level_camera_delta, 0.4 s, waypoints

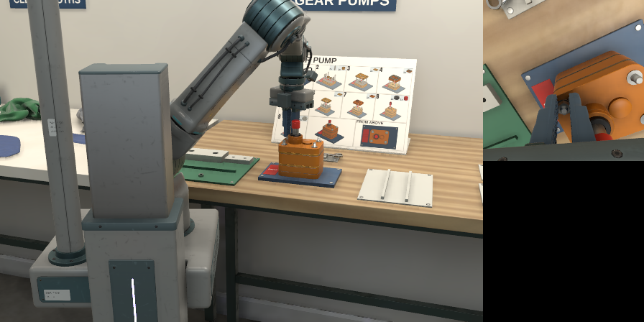R 129 390 1444, 0 100 0, 78 0 -62, 12. Camera 492, 0 31 95, 100 1 0

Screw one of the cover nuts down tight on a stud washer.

R498499503500452500515
